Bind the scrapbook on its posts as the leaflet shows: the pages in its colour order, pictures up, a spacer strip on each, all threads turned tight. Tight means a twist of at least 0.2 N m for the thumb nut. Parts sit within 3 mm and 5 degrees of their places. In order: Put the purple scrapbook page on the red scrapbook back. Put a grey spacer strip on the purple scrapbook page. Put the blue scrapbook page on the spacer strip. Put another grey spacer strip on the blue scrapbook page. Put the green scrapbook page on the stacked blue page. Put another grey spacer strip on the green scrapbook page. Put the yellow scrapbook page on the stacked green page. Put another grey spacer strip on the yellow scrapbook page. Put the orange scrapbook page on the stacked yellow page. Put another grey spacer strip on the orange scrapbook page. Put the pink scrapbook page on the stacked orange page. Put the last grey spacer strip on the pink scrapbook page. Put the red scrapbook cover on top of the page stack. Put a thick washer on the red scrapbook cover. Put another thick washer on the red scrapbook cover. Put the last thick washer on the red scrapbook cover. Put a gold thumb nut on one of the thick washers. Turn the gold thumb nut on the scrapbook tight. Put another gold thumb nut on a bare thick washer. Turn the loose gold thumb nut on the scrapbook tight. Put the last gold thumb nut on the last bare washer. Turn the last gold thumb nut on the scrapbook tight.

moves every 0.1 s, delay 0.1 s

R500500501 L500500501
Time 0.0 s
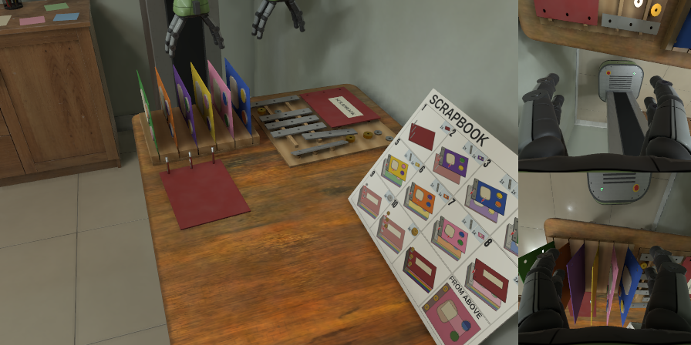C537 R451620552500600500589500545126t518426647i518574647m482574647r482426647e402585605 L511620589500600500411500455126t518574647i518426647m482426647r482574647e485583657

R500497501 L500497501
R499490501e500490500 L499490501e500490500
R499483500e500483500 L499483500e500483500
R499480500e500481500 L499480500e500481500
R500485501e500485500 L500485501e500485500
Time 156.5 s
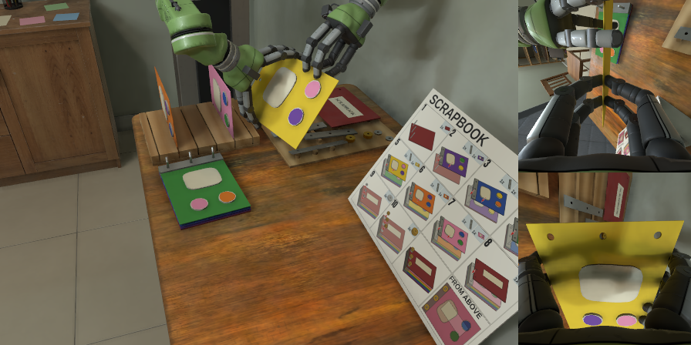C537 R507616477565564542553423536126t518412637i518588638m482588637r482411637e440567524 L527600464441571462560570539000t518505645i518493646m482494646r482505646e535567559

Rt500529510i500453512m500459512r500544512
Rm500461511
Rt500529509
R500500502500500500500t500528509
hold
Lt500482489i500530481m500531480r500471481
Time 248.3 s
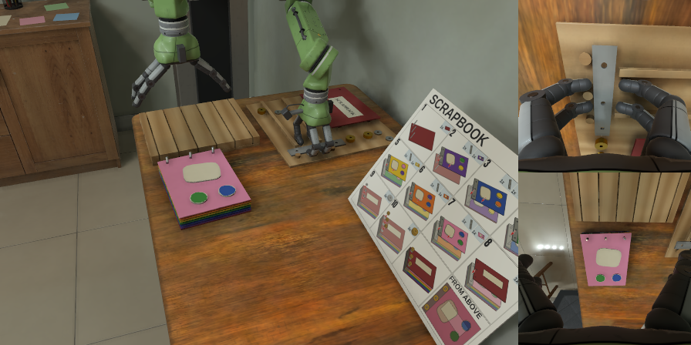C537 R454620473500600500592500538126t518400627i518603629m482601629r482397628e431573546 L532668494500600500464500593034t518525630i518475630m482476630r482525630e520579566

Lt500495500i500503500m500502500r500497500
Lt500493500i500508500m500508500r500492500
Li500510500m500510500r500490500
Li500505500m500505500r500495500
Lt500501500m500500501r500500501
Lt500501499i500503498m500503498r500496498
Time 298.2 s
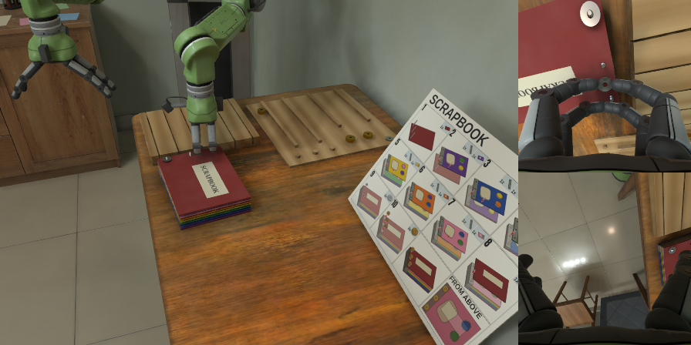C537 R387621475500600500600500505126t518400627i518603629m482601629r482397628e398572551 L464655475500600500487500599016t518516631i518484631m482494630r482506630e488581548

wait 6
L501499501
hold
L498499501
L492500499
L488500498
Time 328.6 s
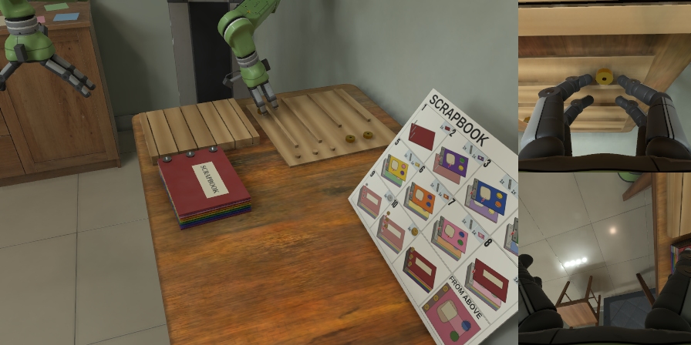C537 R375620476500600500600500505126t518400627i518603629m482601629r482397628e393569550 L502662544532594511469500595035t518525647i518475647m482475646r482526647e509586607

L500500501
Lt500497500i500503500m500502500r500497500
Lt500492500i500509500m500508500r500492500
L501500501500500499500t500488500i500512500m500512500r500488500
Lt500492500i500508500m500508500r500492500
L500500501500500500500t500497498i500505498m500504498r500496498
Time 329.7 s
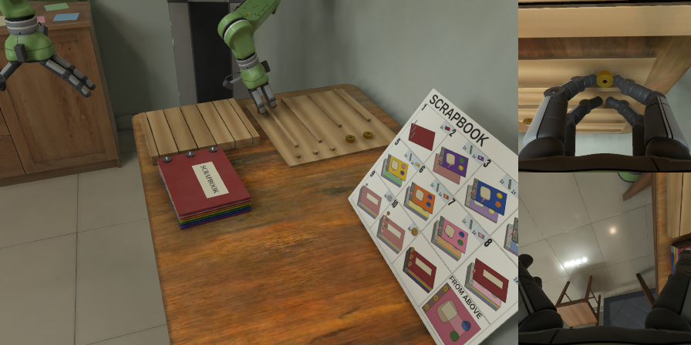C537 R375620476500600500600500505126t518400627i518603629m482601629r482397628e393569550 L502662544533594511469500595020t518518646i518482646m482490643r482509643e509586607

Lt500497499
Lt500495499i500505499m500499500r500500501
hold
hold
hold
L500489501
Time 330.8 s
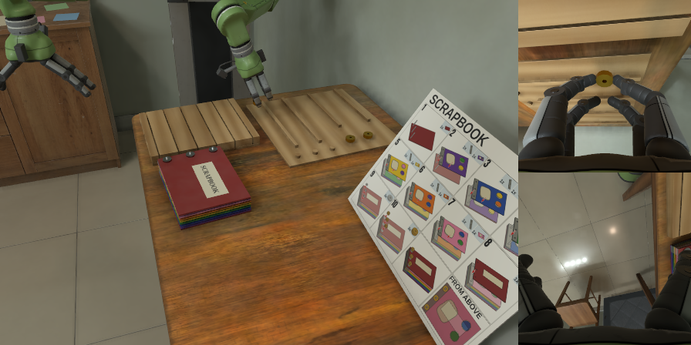C537 R375620476500600500600500505126t518400627i518603629m482601629r482397628e393569550 L498652537533594507477501597021t518518647i518481647m482487645r482512645e509586604

L469491454500516500500
L469492454500516500500t500495498i500508497m500501500r500499500
L469492455500516500500t500494497i500509496m500502499r500498499
L469491455500516501500t500493497i500511496m500504499r500496499
L470491456499516501500t500492497i500512496m500504498r500495498
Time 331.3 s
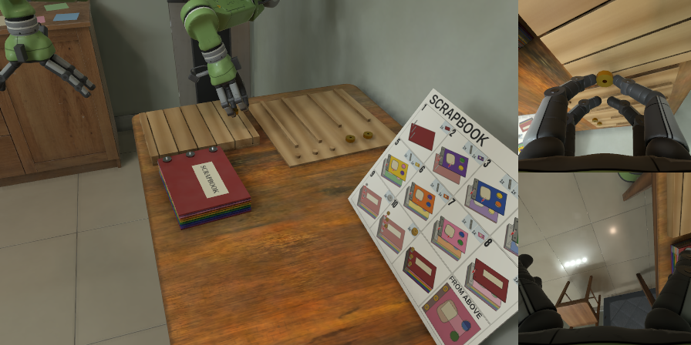C537 R375620476500600500600500505126t518400627i518603629m482601629r482397628e393569550 L482647512535594499505499600021t518518646i518482646m482488644r482512644e499588583

L470492455499516501500t500491497m500505498r500495498
L470492454499516501500i500513495
L470492454499516501500
L470492455499517501500
L470492455499517501500
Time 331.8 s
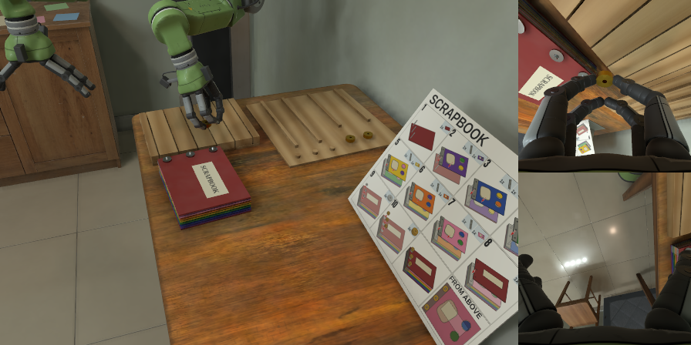C537 R375620476500600500600500505126t518400627i518603629m482601629r482397628e393569550 L466643488533594490533499594020t518518646i518482646m482493642r482507643e486586563

L470492455499516501500
L471494456499516501500
L476504462499514501500
L482515471498511501500
L490520484498507501500
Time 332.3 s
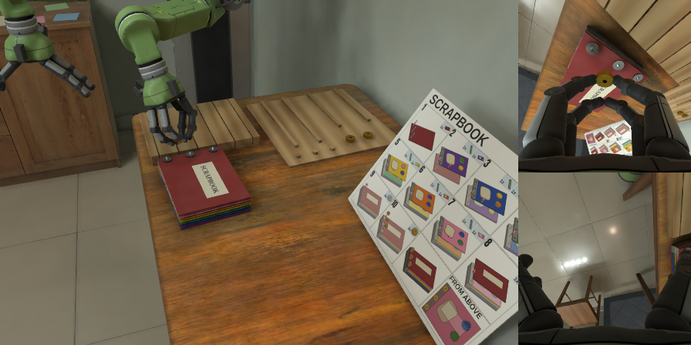C537 R374620476500600500600500505126t518400627i518603629m482601629r482397628e393569551 L451643465529594482557498582020t518518646i518482646m482493642r482507643e474578544

L497519495
L501512500
L502505502
Lt500493498i500511497m500499501r500501501
Lt500496499i500507498m500495502r500505502
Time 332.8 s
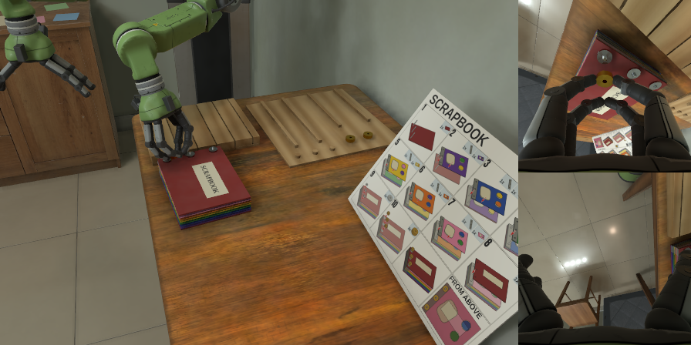C537 R375620476500600500600500505126t518400627i518603629m482601629r482397628e393569551 L449649462528594479561500580020t518518646i518482646m482493643r482507643e472578540

Li500505498m500494502r500506502
hold
L501499501
hold
hold
L496500505e497493499
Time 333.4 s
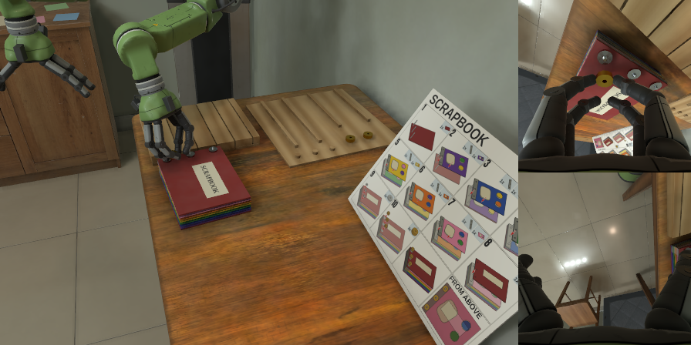C537 R374620476500600500600500505126t518400627i518603629m482601629r482397628e393569551 L449649462527594479561500580021t518518646i518481646m482487644r482513644e472579540

L492501508e495493500
L490500509e495496501
L491501508e496500501
L495500505e497500500
L499502502e499500499
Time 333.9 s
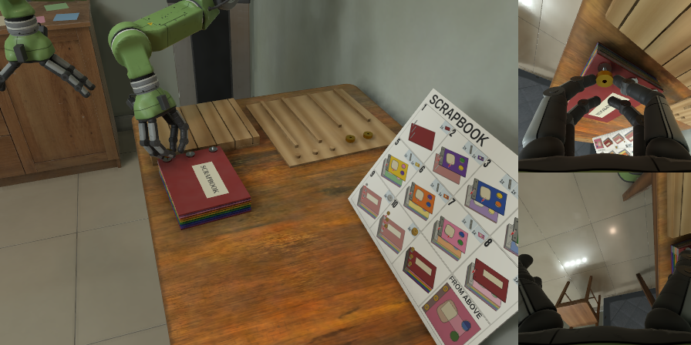C537 R374621476500600500600500505126t518400627i518603629m482601629r482397628e393568551 L445650465527594479561500580021t518518646i518481646m482487644r482513645e470577541

L501502501
L501502501
L501502501
L501502501
L501501501
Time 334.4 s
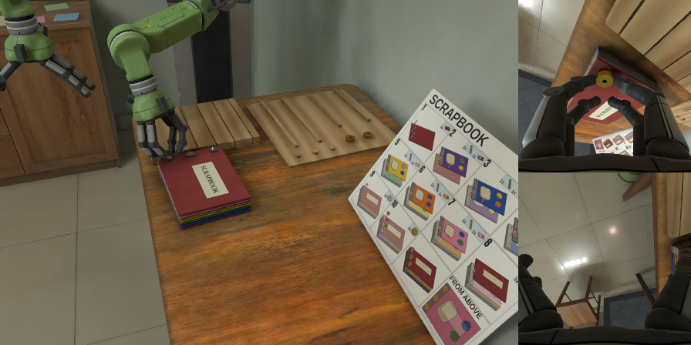C537 R375620476500600500600500505126t518400627i518603629m482601629r482397628e393569551 L444651465527594479561500580021t518518647i518481646m482487644r482513645e470577541

L501500501
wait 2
Lt500498499i500503499
Lt500501500i500501500
Li500499500m500499500r500501500
Lt500502500i500498500m500498500r500502500
Lt500502500i500497500m500497500r500503500
Lm500497500r500503500
Li500499500m500496501r500504501
Lt500501500m500495501r500505501
L501500502501500502500m500495502r500505502
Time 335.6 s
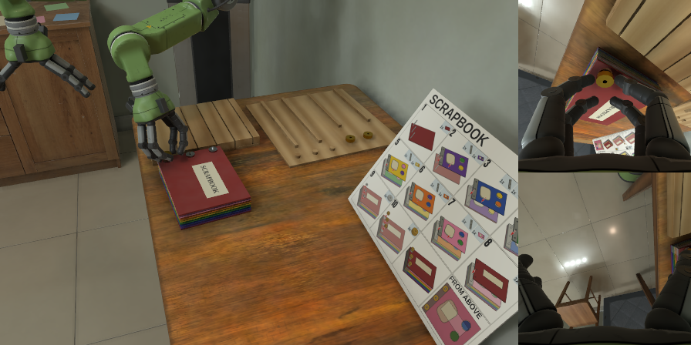C537 R374620476500600500600500505126t518400627i518603629m482601629r482397628e393569551 L444652465527594479561500580027t518521647i518478646m482483645r482517645e470577541

L500500502504500505500
L499501503506500508500
L498501503509500511500r500501500
L498502504510500513500m500499500r500501500
L497501503509500513500
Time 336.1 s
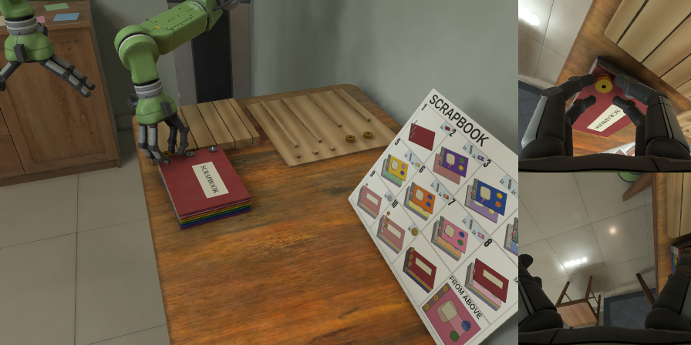C537 R374620476500600500600500505126t518400627i518603629m482601629r482397628e393569551 L443653466512599491561500580028t518522647i518478646m482479646r482521646e473576538

L498502504508500511500
L499501503506500508500
L500500502504500505500
hold
L501499502501500501500
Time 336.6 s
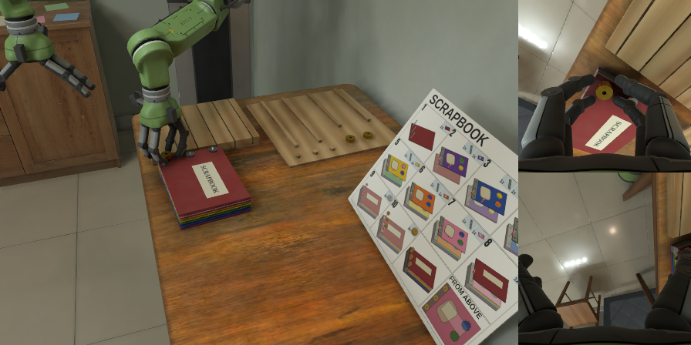C537 R374620476500600500600500505126t518400627i518603629m482601629r482397628e393569551 L441654467500600500560500580028t518522647i518478646m482478646r482522646e475575536

hold
hold
L501500501500476500500t500495500i500504500m500505500r500495500
L501500501500453500500
L501499501500442500500t500495500i500504500
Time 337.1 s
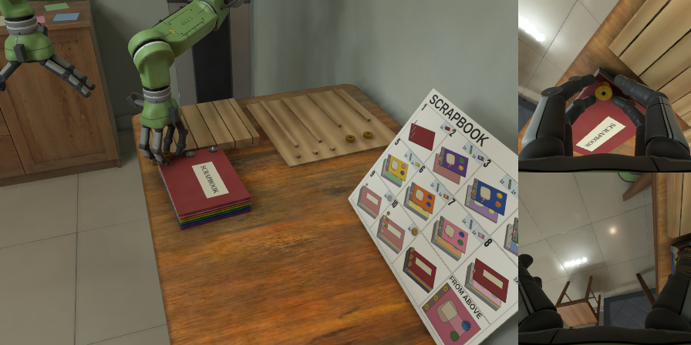C537 R374620476500600500600500505126t518400627i518603629m482601629r482397628e393569551 L441654468500600501541500591024t518520647i518480646m482480647r482520647e475574535

L501499502500441500500t500495500i500504500m500505500r500495500
L501499502500441500500t500499500i500501500m500501500r500499500e499494498
L500499502500442500500t500496498i500506498m500506498r500494498e499497498
L501499501500442500500t500499500i500502500m500502500r500499500e499501499
L501499501500441500500t500498499i500503499m500503499r500497499
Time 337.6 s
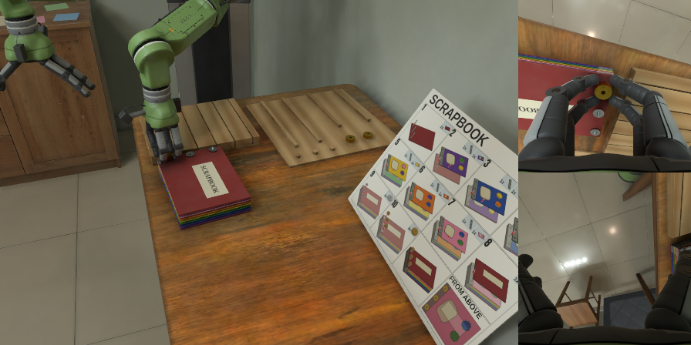C537 R374620476500600500600500505126t518400627i518603629m482601629r482397628e393568551 L441654468499600500440499580013t518514646i518485646m482486646r482514646e475571535

Re500499498 L501499501500441500500t500496499i500505498m500506498r500494498e499501499
L501499501500441500500t500499501i500500501m500501501r500499501e499502499
L501499502500441500500t500498501i500502501m500502501r500498501
L501499502500445500500t500498501i500496502m500501502r500499502
L501499501500465500500t500496500m500504500r500496500
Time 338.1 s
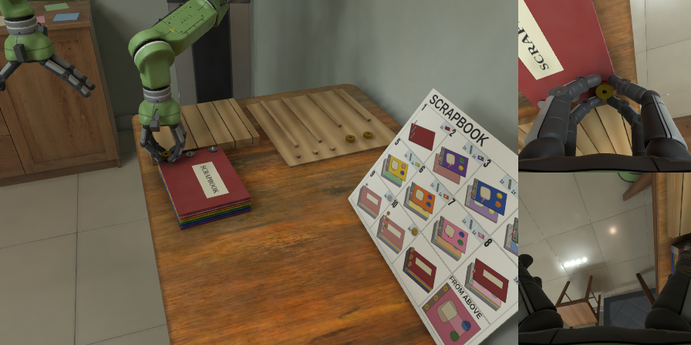C537 R374620476500600500600500505126t518400627i518603629m482601629r482397628e393568551 L441654468499600500403499477009t518512647i518487646m482489646r482511646e475571535

L501499501500486500500t500500499m500505500r500495500
Lt500501500m500505500r500495500
Lt500499500i500502500m500501500r500499500
Lt500494498i500507497m500505497r500495497
Lt500490497i500512496m500510495r500490495
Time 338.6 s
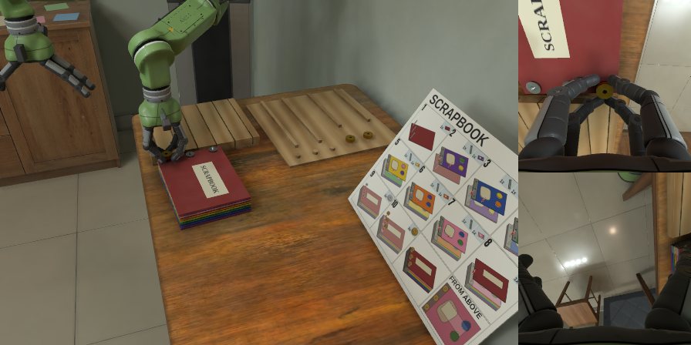C537 R374620476500600500600500505126t518400627i518603629m482601629r482397628e393568551 L441654468499600500406499465010t518511647i518485647m482493647r482507647e475570535

Li500511496m500511495r500489495
L502499502t500493497
Lt500494498i500506498
Li500506498
hold
L501499502i500507497m500511495r500489495
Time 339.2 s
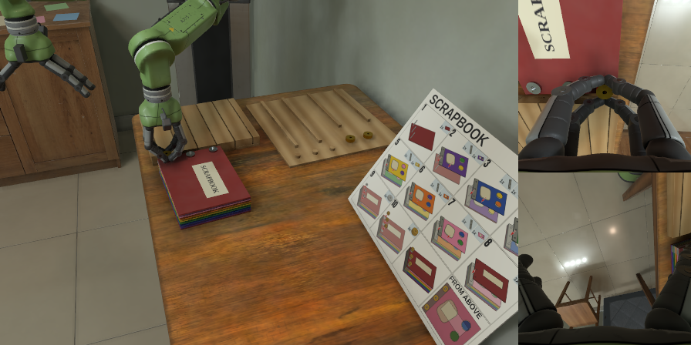C537 R374620476500600500600500505126t518400627i518603629m482601629r482397628e393568551 L441654468499600500406499466000t519505646i518492645m482494646r482506646e475570535

L501499502500513500500
L501499502500535500500
L501499502500551500500
L500498501500556500500t500496498
L500499501500557500500
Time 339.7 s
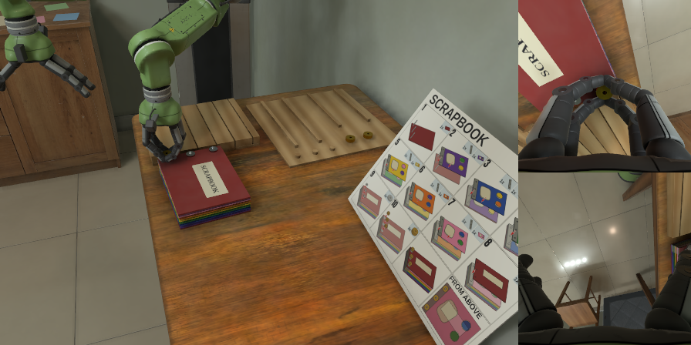C537 R375620476500600500600500505126t518400627i518603629m482601629r482397628e393568551 L442654468500600500404500528000t519502645i518494644m482494646r482506646e475572535

L501499501499557500500i500506498
L501499501499557500500
L501499501500557500500
L501499501501557500500
L501499501500557500500
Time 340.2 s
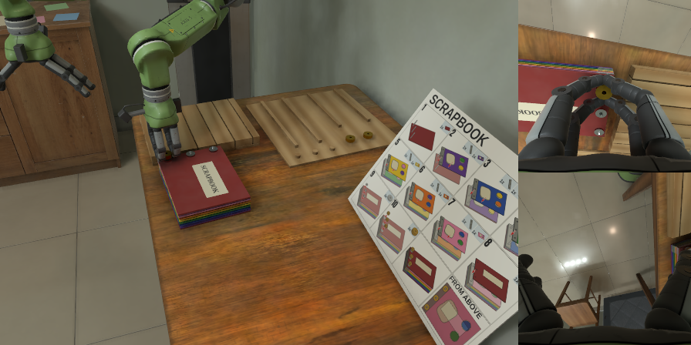C537 R374620476500600500600500505126t518400627i518603629m482601629r482397628e393568551 L442654468500600500466500594000t519504645i518492645m482495646r482506646e475574536

L501499501500557501500
L501499501500558500500
L500499501500557500500
L500499501500557500500
L500499501500557500500
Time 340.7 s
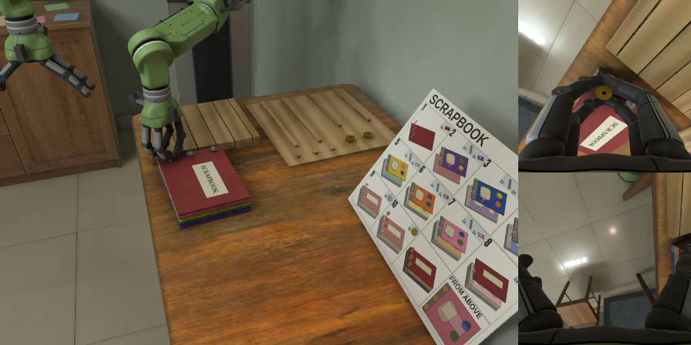C537 R375620476500600500600500505126t518400627i518603629m482601629r482397628e393568551 L442654468500600500571500570000t519504645i518492645m482495646r482506646e475577536

L501499501500558500500
L500499502500557500500
L500499502500557500500r500488495
L501499502500557500500
L501499501500558500500
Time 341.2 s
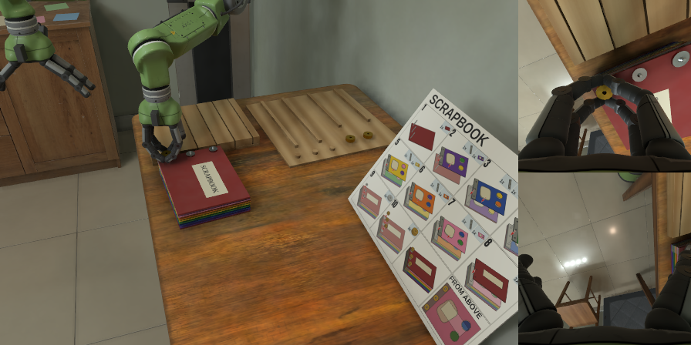C537 R375620476500600500600500505126t518400627i518603629m482601629r482397628e393568551 L442654468500600500599500485000t519504645i518492645m482495646r482506646e476579537

L501499501500557500500
L501499502500557500500
L501499502500557500500
L501499501500557500500
L501499501500557500500
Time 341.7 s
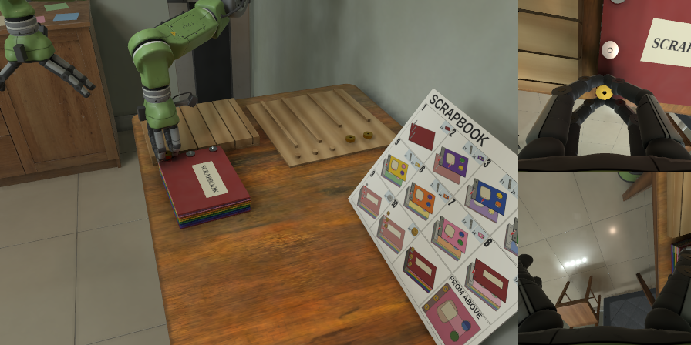C537 R374620476500600500600500505126t518400627i518603629m482601629r482397628e393568551 L441654468500600500537500407000t519504645i518492645m482495646r482506646e476581537

L501499502500557500500
L501498502500557500500t499496498i500507497m500509496r500490495
L501499501500558500500t499502500i500502499m500502498r500497498
L501499501500545500500t499508501i500496501m500494500r500505500
L501498501500523500500t500510501i500494501m500491501r500508500
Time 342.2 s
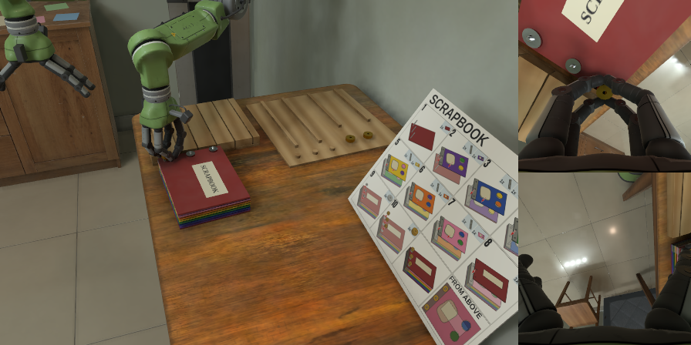C537 R374620476500600500600500505126t518400627i518603629m482601629r482397628e393568551 L441654468500600500439501421000t519505645i518492645m482494646r482507646e476582537

hold
Lt500505501i500496501r500505501
L501500501t500501501
L501500501500487500500
L501499501500466500500t500499500
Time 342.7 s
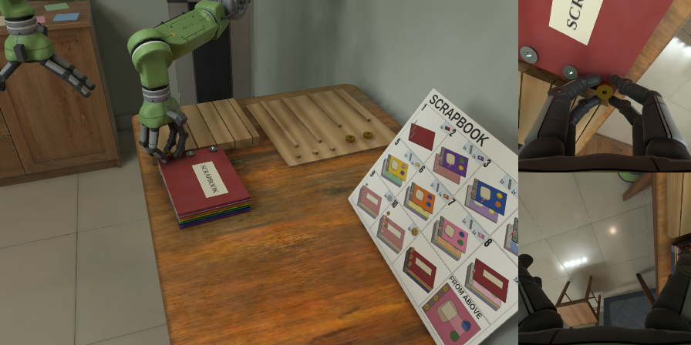C537 R374620476500600500600500505126t518400627i518603629m482601629r482397628e393568551 L441654468501600500432501427013t519515647i518486646m482486647r482514647e476582537

L501499501499450500500
L501499501499444500500
L501499501500444500500
L501499501500444500500
L501500501500444500500
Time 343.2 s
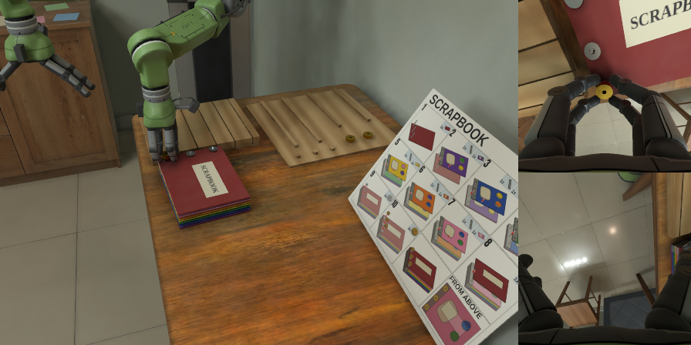C537 R374620476500600500600500505126t518400627i518603629m482601629r482397628e393568551 L442654468501600500517500401012t519514647i518486646m482486647r482515647e476581537

L501500501500443500500
L501499501500443500500
L501499501499444500500
L501499501499444500500
L501499501500444500500
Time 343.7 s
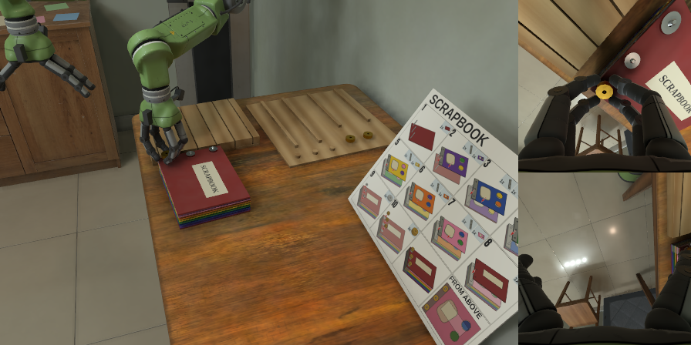C537 R374620476500600500600500505126t518400627i518603629m482601629r482397628e393568551 L442654468501600500593499464012t519514647i518486646m482486647r482515647e475578536

L501499501500444501500
L501499501500444500500
L501500502500444500500
L500498501499444500500
L501499501500443500500
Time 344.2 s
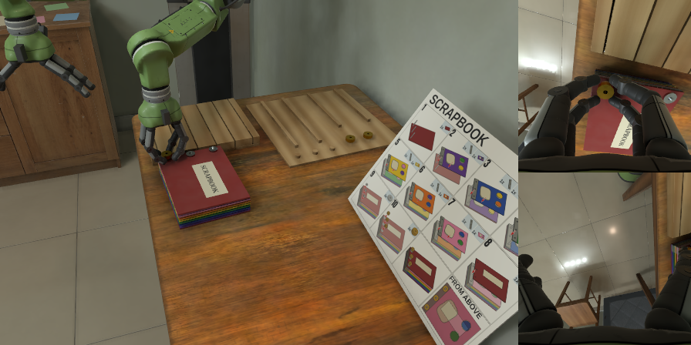C537 R374620476500600500600500505126t518400627i518603629m482601629r482397628e393568551 L441654468500600500580500560012t519514647i518486646m482486647r482515647e475575535

L501499501500443501500
L501499501500443501500
L502500502500444500500
L501498500500444500500
L501499501500444500500
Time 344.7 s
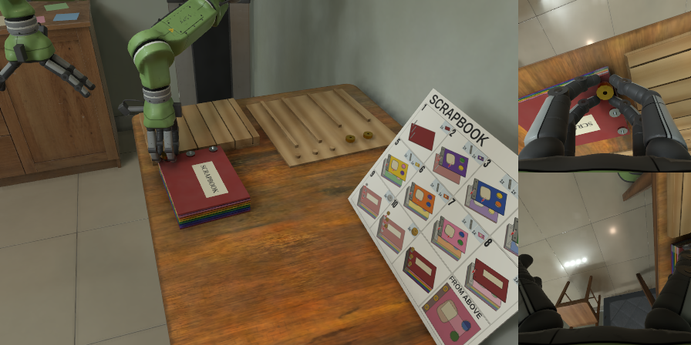C537 R374620476500600500600500505126t518400627i518603629m482601629r482397628e393568551 L442654468500600500489500599012t519514647i518486646m482486647r482515647e475571535

L501499501500444500500
L501499501500444500500
L501499501499443500500
L501499501499443500500
L501499501500444500500t500494500i500505500m500505500r500494500
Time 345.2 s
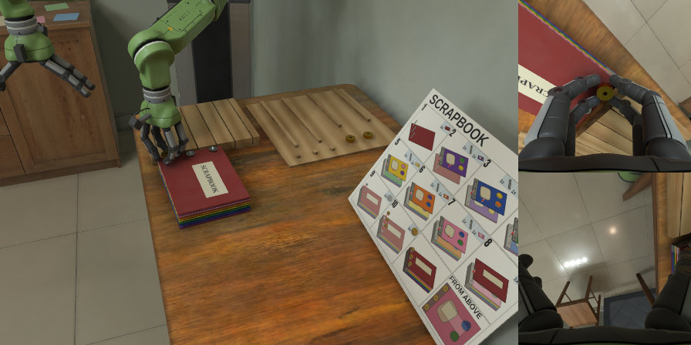C537 R374620476500600500600500505126t518400627i518603629m482601629r482397628e393568551 L442654468500600500405500533012t519514647i518486646m482486647r482515647e474566533

L500499501500444500500
L501500501500456500500t500494500i500505500m500505500r500494500
L501499501500478500500t500494500i500505500m500505500r500494500
Li500505500m500501500r500494500
Li500505500m500500499r500499499
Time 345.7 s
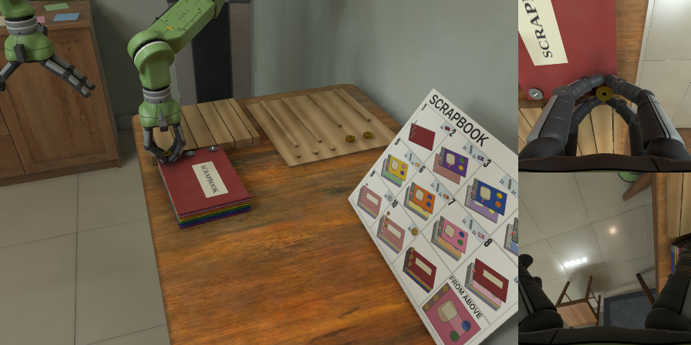C537 R374620476500600500600500505126t518400627i518603629m482601629r482397628e393568551 L442654467500600500404500473000t519506647i518491647m482490648r482508648e474564533

L501499501500500500500t500497498i500505498m500507497r500494497
Li500505497
L501499501t500495498i500506497m500509498r500492498
L501499501500513500500t500495498m500507498r500493498
L501499501500536500500
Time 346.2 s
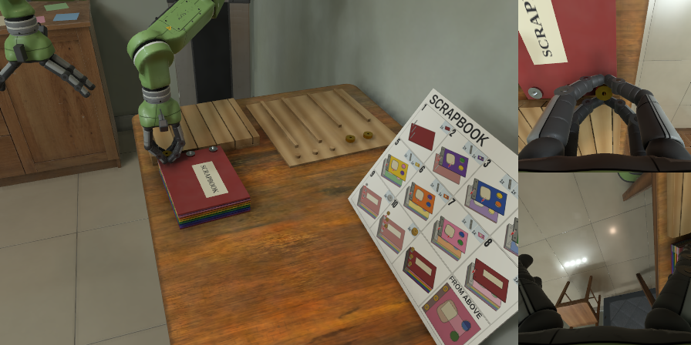C537 R374620476500600500600500505126t518400627i518603629m482601629r482397628e393568551 L441654468500600500402500479000t519505647i518493647m482493647r482506647e474564533

L501499501500554500500
L501499501500560501500t500493497i500510496m500510496r500489495
L502499500500561501500t500491496i500513494m500512494r500487493
L502499500499561500500
L501499501499561500500
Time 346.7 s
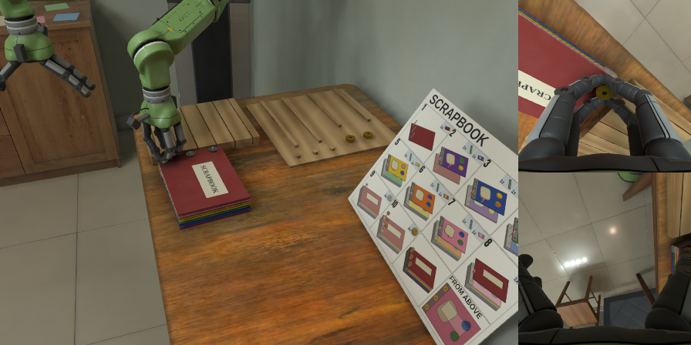C537 R374620476500600500600500505126t518400627i518603629m482601629r482397628e393568551 L441654467500600500425500566000t519504647i518493647m482494646r482506647e474567534

L501499501500561500500m500511495r500487494
L501499501500560500500
L501499501500560500500
L501499502500560500500
L501499501500561500500
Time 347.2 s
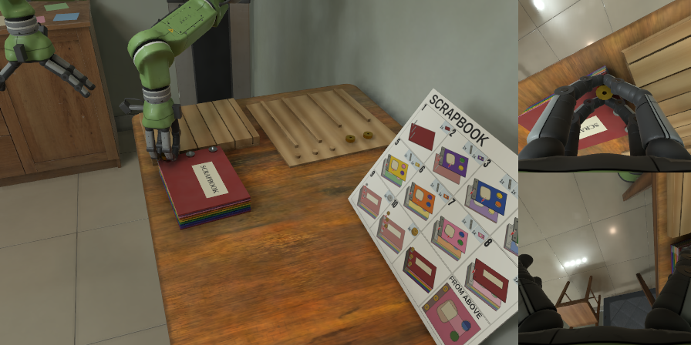C537 R374620476500600500600500505126t518400627i518603629m482601629r482397628e393568551 L441654467500600500525500597000t519504647i518493647m482495646r482506647e475571535

L501499501500560500500
L501499501500560500500
L501499502500560500500
L501499502500561500500
L501499501500561500500
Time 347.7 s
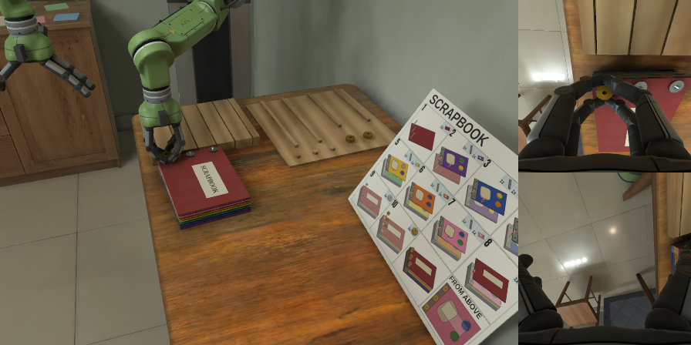C537 R374620476500600500600500505126t518400627i518603629m482601629r482397628e393568551 L441654467500600500597500522000t519504647i518493647m482494646r482506647e475575536

L501499501500560500500
L501499502500560500500
L501499502500561500500
L501499501499560500500
L501498501499560500500
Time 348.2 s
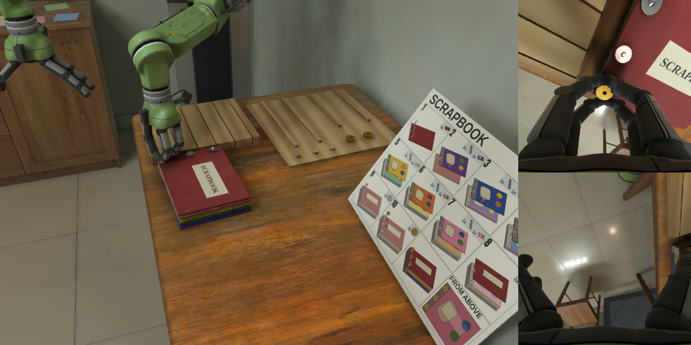C537 R374620476500600500600500505126t518400627i518603629m482601629r482397628e393568551 L441654467500600500564500423000t519504647i518493647m482494646r482506647e475577536

L501498502500561500500
L501499501500560500500
L501499501500560500500t500494497i500511495m500509496r500489495
L501498501499560500500t500500498i500504497m500502498r500497497
L501498501499548500500t500508499i500496499m500494500r500505499
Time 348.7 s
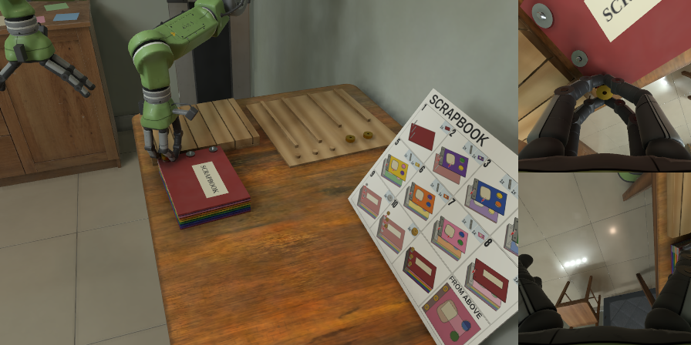C537 R374620476500600500600500505126t518400627i518603629m482601629r482397628e393568551 L441654467500600500461500408000t519504647i518492647m482494646r482506647e476580536

L501499501500525500500t499510500i500494500m500492501r500508500
Le501512500
Li500496501m500495501e501513501
hold
hold
L501499501500477500500
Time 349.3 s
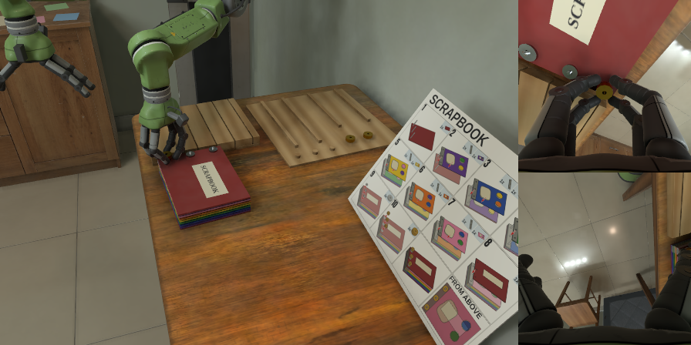C537 R374620476500600500600500505126t518400627i518603629m482601629r482397628e393568551 L441654467500600500434500425012t518514646i518487647m482486647r482514647e476580536

L501499501500454500500
L501499501500445501500
L501499502500444500500
L501499501500444500500
L501499501500443500500
